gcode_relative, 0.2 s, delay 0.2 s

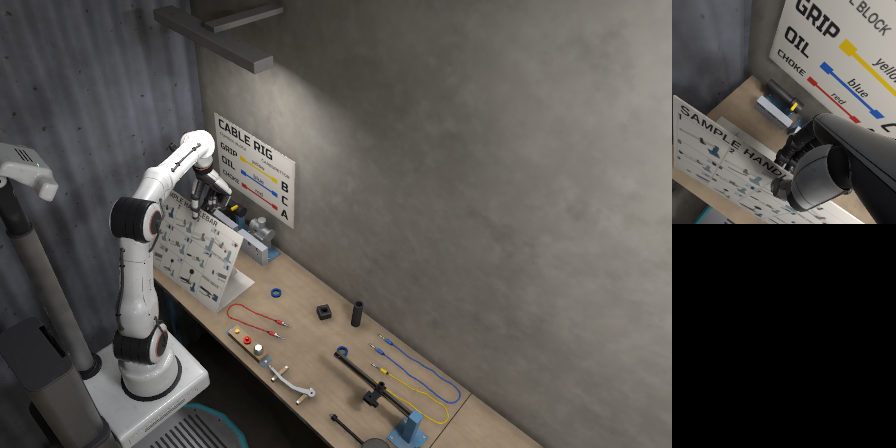R 485 315 249, -49 -4 -87, 87 6 -50, 8, tips 21 51 177, 34 80 178, 9 79 178, -14 57 94, -30 55 85. Base. Camera -222 -851 1439, 58 46 -68, 67 -74 8

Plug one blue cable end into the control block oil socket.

G91 G1 X-1.6 Y-0.3 Z1.0 A0.0 B0.0 C0.0 S0.0
M100 (thumb) 0.1 2.7 -0.8
M100 (index) 0.0 -1.0 0.0
